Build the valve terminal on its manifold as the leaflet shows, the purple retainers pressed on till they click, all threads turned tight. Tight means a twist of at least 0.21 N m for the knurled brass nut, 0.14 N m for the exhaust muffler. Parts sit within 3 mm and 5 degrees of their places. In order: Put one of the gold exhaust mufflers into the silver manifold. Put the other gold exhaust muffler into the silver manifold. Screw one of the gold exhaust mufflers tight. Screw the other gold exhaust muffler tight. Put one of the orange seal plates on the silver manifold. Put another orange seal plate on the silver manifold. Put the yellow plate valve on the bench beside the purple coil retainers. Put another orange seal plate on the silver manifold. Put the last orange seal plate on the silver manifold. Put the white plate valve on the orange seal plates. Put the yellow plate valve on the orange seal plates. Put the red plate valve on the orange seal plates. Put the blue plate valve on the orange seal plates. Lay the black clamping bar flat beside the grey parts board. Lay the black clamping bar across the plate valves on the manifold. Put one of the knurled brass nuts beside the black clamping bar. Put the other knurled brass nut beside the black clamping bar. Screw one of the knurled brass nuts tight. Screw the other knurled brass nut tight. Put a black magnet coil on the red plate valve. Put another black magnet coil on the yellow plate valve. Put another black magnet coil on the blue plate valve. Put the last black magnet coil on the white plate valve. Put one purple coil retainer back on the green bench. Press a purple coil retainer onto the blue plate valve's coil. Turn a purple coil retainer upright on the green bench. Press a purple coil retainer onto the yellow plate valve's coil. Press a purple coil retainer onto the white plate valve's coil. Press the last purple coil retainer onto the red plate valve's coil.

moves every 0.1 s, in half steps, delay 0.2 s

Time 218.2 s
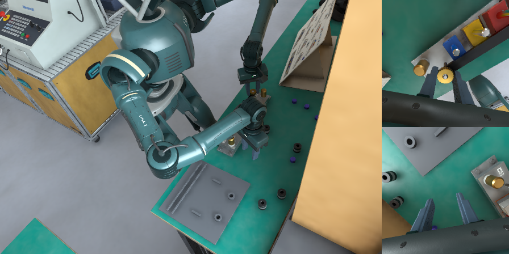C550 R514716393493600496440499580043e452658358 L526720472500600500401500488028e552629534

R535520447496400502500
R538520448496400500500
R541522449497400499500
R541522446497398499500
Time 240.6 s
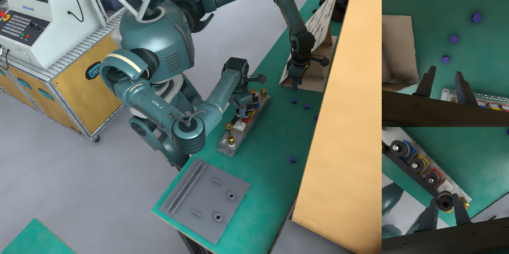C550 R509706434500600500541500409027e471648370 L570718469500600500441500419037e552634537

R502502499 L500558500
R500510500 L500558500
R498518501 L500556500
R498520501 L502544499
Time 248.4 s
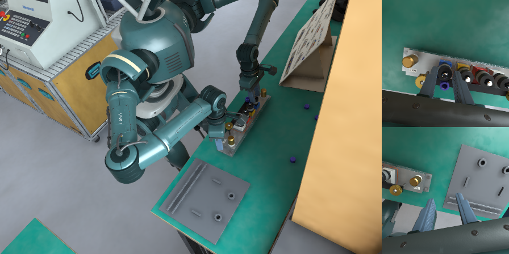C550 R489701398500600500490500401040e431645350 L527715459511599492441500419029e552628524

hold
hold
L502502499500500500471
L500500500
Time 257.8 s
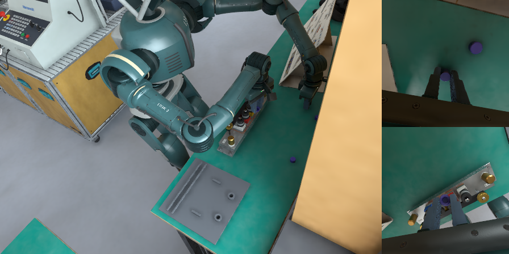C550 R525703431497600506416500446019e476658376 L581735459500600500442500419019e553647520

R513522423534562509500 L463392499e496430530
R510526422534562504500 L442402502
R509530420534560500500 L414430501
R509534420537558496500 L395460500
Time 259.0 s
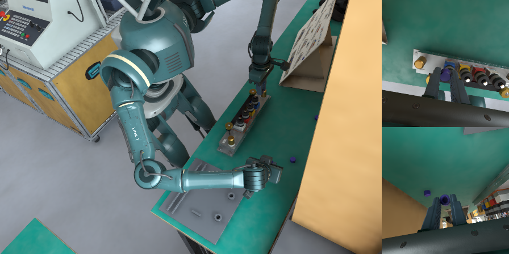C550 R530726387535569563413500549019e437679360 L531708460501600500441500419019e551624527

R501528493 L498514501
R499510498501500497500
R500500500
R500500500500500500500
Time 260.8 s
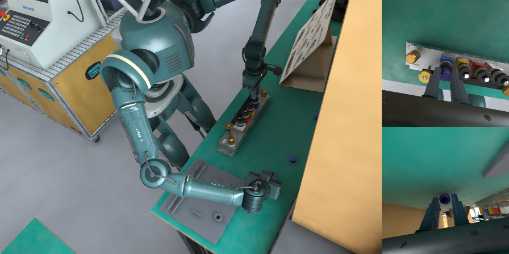C550 R530737384538562569413500549028e438685365 L527713460500600500441500419019e551626524

hold
hold
hold
R500496500481500510500
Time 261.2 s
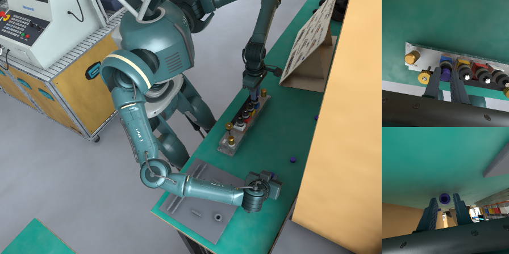C550 R530737384538562569413500549030e438685365 L527714460500600500441500419019e552627524

R500492500462500523500 L500502500
R501488502449500527500 L500504500
R499494503445500532500 L500510500
R501496502441500534500 L500512500
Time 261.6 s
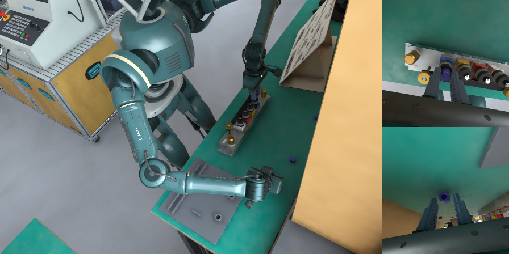C550 R530736384531576557413500549030e439682363 L527714460500600500441500419019e552627524

R501498502439500535500 L500514500
R500500500438500536500 L500518500
R502502499436500537500 L500522500
R502502499437502534500
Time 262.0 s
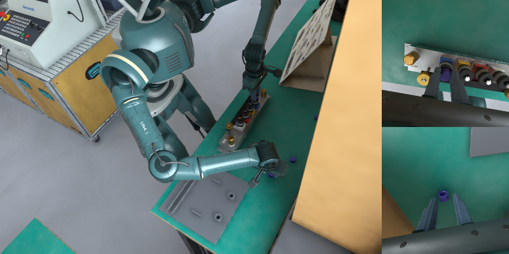C550 R530735384510598519412500548030e449673362 L527715460501600500441500419019e552627523

R502504499437500534500
R502506499439500535500 L500514500
R503506501443500533500 L500506500
R501508502446500531500 L500498500e498494496
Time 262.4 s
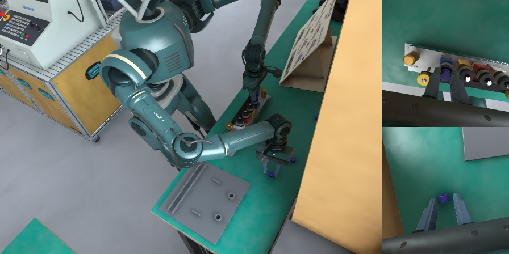C550 R530736384486596474412500548030e466668371 L527715460501600500441500419019e552628523

R501508502452500526500 L500492500
R501504502472500515500
R498502501489500506500
hold
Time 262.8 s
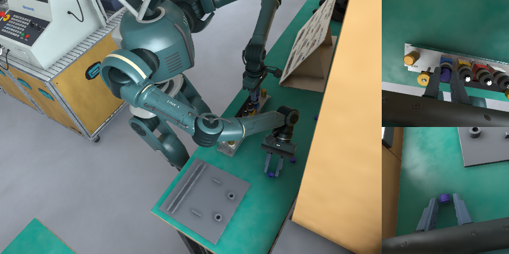C550 R530737384468576443413500549030e481669388 L527715460500600500441500419019e552627523

hold
hold
hold
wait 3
R497504499
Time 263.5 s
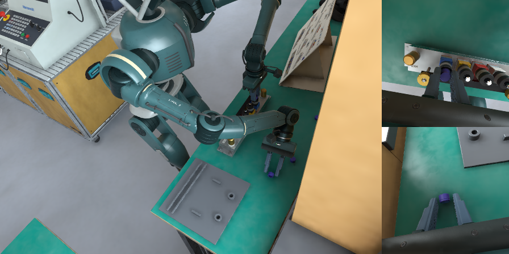C550 R530737384467574442413500549030e482669391 L527715460500600500441500419019e552627523

R498506496500500500481
hold
hold
hold
L500490500500500500510
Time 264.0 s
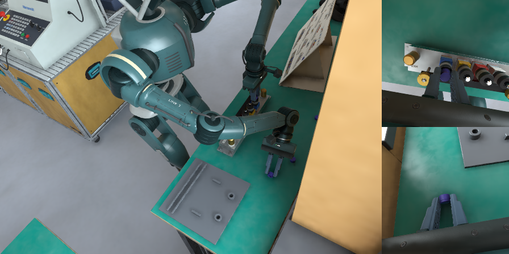C550 R530738384467574442413500549019e482670391 L527715460500600500441500419019e552627523

L500490500500500500509
L498492501
hold
R500498500
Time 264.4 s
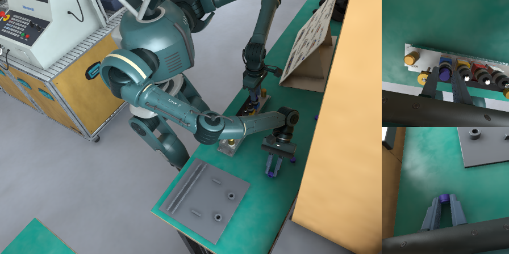C550 R530738384467574442413500549019e482669391 L527713459500600499441500419028e551626523

R500490500504500498500
R499484498509500495500 L502496499
R499484498523500488500 L510472497
R500486500537500480500 L526448493
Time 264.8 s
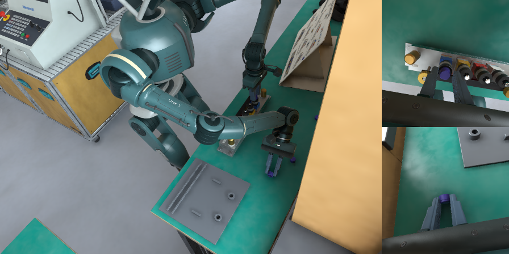C550 R530737384468575442413500548019e482669390 L527714460500600500441500419028e551626523

R500488500547500473500 L561450483
R501492502552500470500e430504424 L599466474501500502507
R501496502556500470500 L623484468
R502498499558500469500 L629494465e503514480
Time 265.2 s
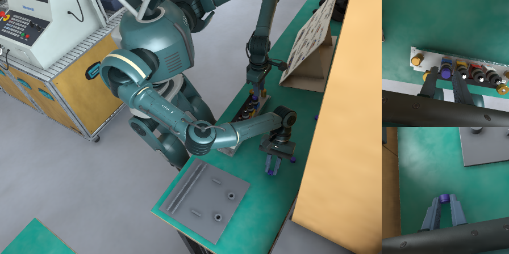C550 R530734384479590461412500548019e474666378 L533706458500600499441500419028e551623526

R500500500560500468500 L629498465e502516462
R500500500560500468500 L629504465
R501502502560500468500 L624520465
R501504502559500466500 L614542468
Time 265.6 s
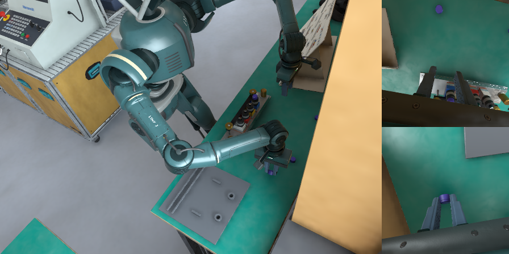C550 R530734384500600501413500549019e457669365 L559704451499600500441500419035e551626522

R500508500555500468500 L590576474
R499508498554500469500 L563606482
R500510500551500473500 L535614490
R501512502544500476500 L516598496
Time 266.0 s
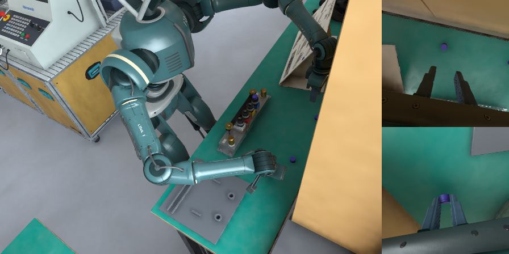C550 R530734384523588541413500549019e443676361 L582711444499600500441499419035e551636510

R501508502527500483500 L504560498
L500524500
hold
hold
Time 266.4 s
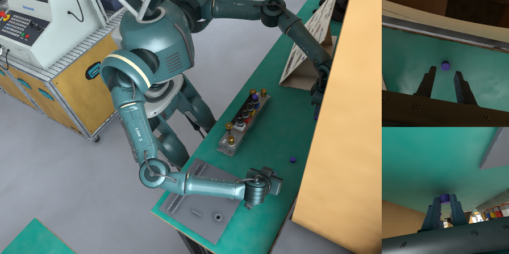C550 R530736384536567565413500549019e438683363 L587731443499600500441500419035e549649503

L502520499
L502538499
L499538498
L500524500
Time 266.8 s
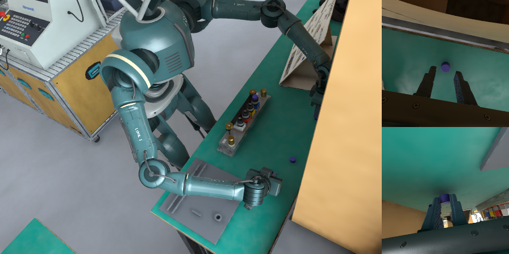C550 R530736384537567565413500549019e438683364 L587732443500600500441500419035e549650503

L500516500
L500514500500500500476
hold
hold
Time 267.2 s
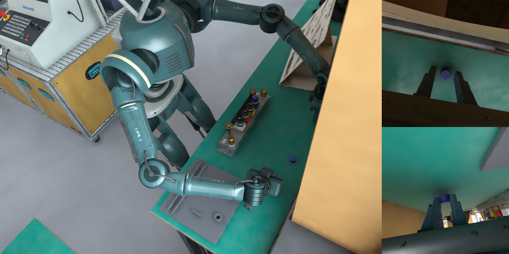C550 R530736384537567565413500549019e438683363 L587738443500600500441500419035e548654501

hold
hold
hold
L500496500
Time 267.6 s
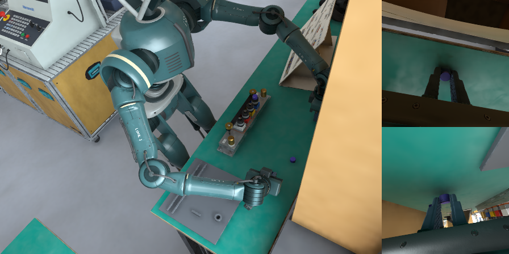C550 R530736384536567565413500549019e438683364 L587739443500600500441500419019e548655501

L500472500
L498440501
R500504500498500501500 L491408500e514434526
R500508500e503500501 L483390502e513422532
R500508500e504502503 L466386505
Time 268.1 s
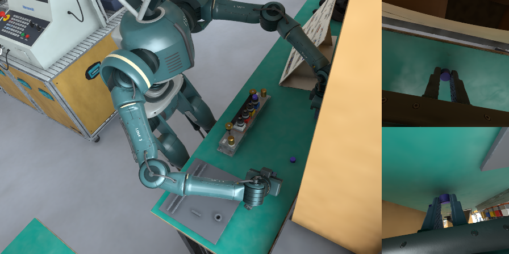C550 R530736384536567565413500549019e438683363 L587733443500600500441500419019e549651503

R500506500498500501516 L446394506
L419424510
R500502500 L396454513
L381480514
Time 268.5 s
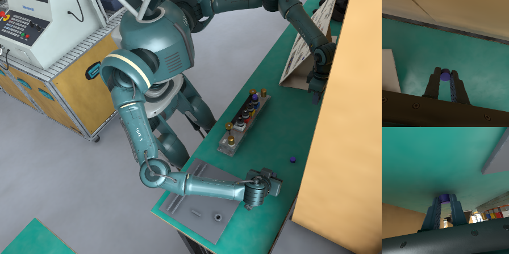C550 R530738384536568564413500549022e438684364 L580711444500600500441500419019e551635511

R500500500498500501500 L376494514e497470524
R500490500482500509500 L373502514e495472512
R500478500466500521500 L373502514
R500472500455504526500 L374504515
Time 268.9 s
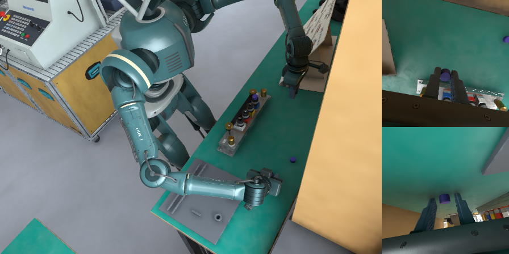C550 R530738385536568564413500549035e439684364 L557704447501600500441500419019e551627519

R499478498450508529500 L379508515500500500500
R499484498448510530500 L397518510
R500486500449512532500 L421528509
R499490498450512534500 L455532506
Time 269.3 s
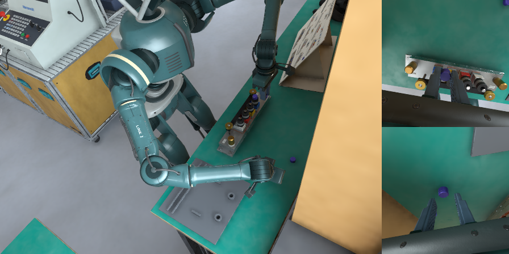C550 R530734384523589540414500551035e442675360 L532705450501600500441500419019e550623518

R499492498454512532500 L483526502e500506487
R500496500470508521500 L497514499
hold
hold
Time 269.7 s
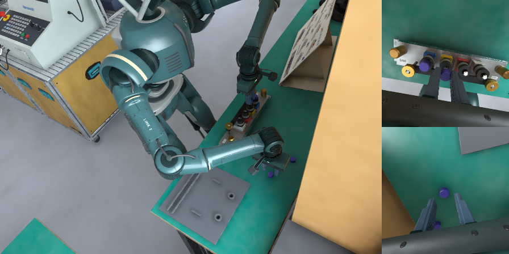C550 R530731384504600505418500557035e455668363 L521711451500600500441500419019e550624513

hold
R500500500 L502502499
L502506499
L500506500
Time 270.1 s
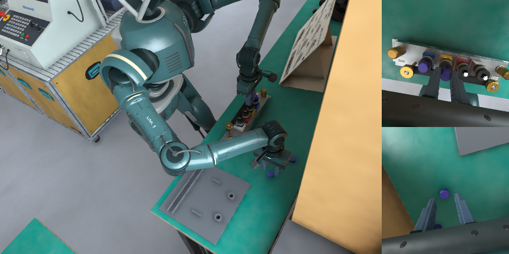C550 R530731384500600500419500559035e458668364 L521711451500600500441500419019e550624513

L500506500
L500506500
L500506500
L500506500
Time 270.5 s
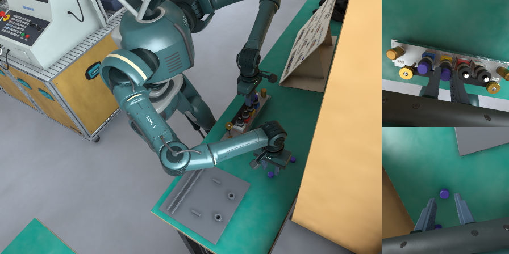C550 R530731384500600500419500559035e457668364 L521712451500600500441500419019e550624513

L500506500
hold
hold
hold
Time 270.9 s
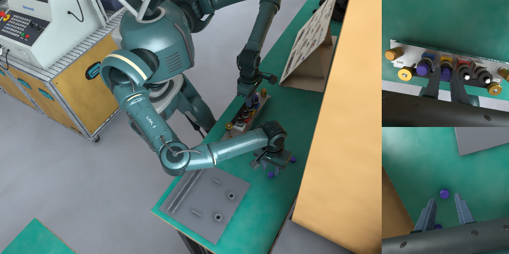C550 R530731384500600500419500559035e457668364 L521714451500600500441500419019e550625512

R499518498 L500504500
R501536497 L500510500
R501538497 L500514500
R501526497500502500500 L500514500
R500516500 L500518500
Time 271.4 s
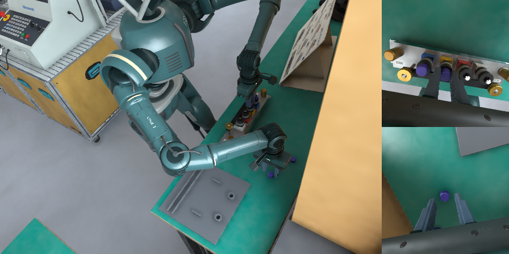C550 R530735384500600500419500559035e458669365 L521715451500600500441500419019e550626512

R500514500 L500522500
hold
hold
hold
